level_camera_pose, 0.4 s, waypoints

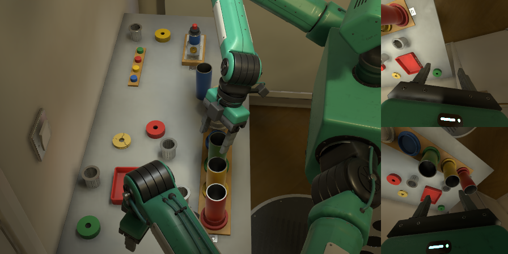R 65 876 710, -25 95 -19, 59 -1 -81, 72. L -100 875 454, -15 99 8, -48 0 -88, 71. Camera 1085, 1 76 65, 100 -1 0
R516719427475595481559499419072 L475719363485599508452500412071

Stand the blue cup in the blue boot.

R515719465478597487548500412072
